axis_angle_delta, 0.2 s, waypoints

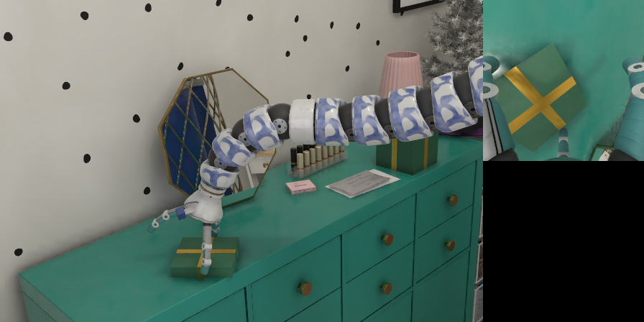R 930 -282 44, 42 -2 -91, 42 -88 21, 142, tips 0 -101 134, 84 48 137, -83 48 137. Camera 683 1019 759, 8 -93 -36, -100 -6 -7

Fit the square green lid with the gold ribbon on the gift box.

position: 0.1 -0.1 -1.2; rotation: 0.70 -0.61 -0.38 0.5; thumb: 0.0 0.7 0.5; index: -0.4 -0.2 0.4; middle: 0.5 -0.3 0.5
